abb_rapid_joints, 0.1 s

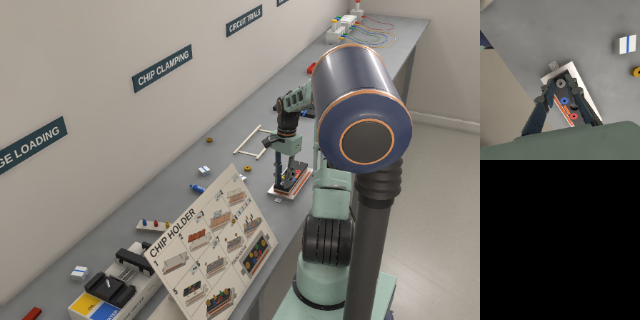R joints 73 49 24 80 -16 59 -123, 345 -468 66, 2 10 -99, 97 -25 -1, 27. Torso joints 389. Base. Camera -181 737 1011, 42 -73 -55, -88 -48 -4
MoveAbsJ [72.9,49.0,23.9,80.1,-16.1,59.0,-122.8], vmax, fine, tool0;
g_MoveTo 26.8;
Set_torso [389.4];
Set_base [0.0,0.0,0.0];

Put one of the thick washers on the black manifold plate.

MoveAbsJ [72.9,49.1,23.9,80.1,-16.1,59.0,-122.8], vmax, fine, tool0;
g_MoveTo 32.4;
Set_base [0.0,-0.1,0.0];
